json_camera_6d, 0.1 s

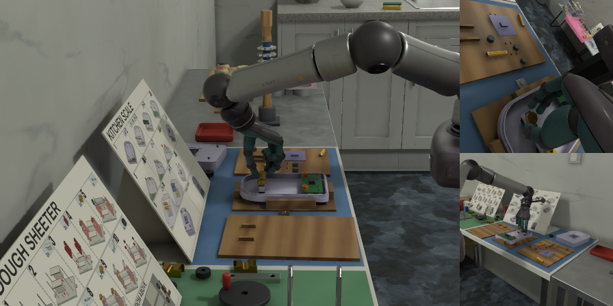R 76 39 1667, 2 95 32, 88 -16 44, 22, tips 15 28 124, 24 66 125, 6 65 125, -10 40 66, -21 39 60. Base. Camera 641, -2 -94 -33
{"arm": {"position": [0.076, 0.039, 1.667], "rotation": [-0.471, -0.272, 0.839, 0.882, -0.163, 0.442], "gripper": 0.022, "thumb": [0.015, 0.028, 0.124], "index": [0.024, 0.066, 0.125], "middle": [0.006, 0.065, 0.125], "ring": [-0.010, 0.040, 0.066], "little": [-0.021, 0.039, 0.060]}, "base": [0.000, 0.000, 0.000]}

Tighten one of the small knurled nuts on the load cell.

{"arm": {"position": [0.075, 0.038, 1.667], "rotation": [-0.884, -0.136, 0.448, 0.468, -0.291, 0.834], "gripper": 0.022, "thumb": [0.015, 0.028, 0.124], "index": [0.024, 0.066, 0.125], "middle": [0.006, 0.065, 0.125], "ring": [-0.010, 0.040, 0.065], "little": [-0.021, 0.039, 0.059]}, "base": [0.000, 0.000, 0.000]}
